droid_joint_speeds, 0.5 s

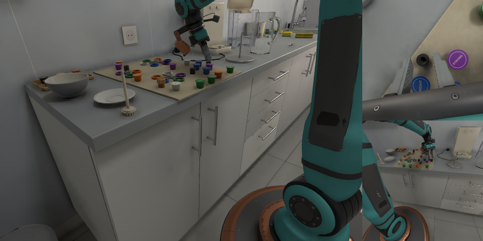R joints 22 4 103 -21 82 -62, 587 -292 898, -27 -27 -92, -71 71 0, 33. Camera 109 511 1085, 55 -69 -47, -79 -61 -3

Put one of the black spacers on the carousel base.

[0.00, 0.01, 0.02, 0.00, -0.03, 0.01, 0.70]
